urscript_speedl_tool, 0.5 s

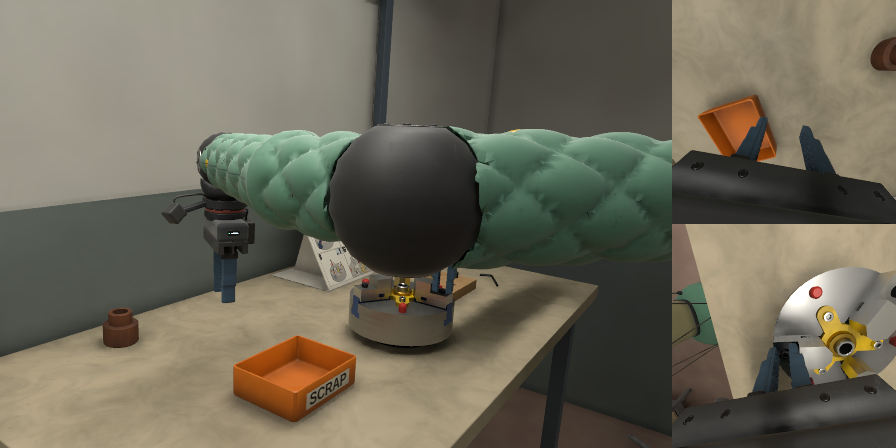R 220 327 1016, 0 100 0, -91 0 42, 15. L -167 300 861, -1 100 0, -41 0 91, 46. Base. Camera 451, 1 21 98, 100 -5 0

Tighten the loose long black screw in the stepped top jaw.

speedl(in_tool([0.003, -0.007, 0.000, 0.00, 0.01, -1.24]), a=5) # right
rq_move(219) # right
speedl(in_tool([0.000, 0.000, 0.000, 0.00, 0.00, 0.00]), a=5) # left
rq_move(149) # left
set_base([0.000, 0.000, 0.000])
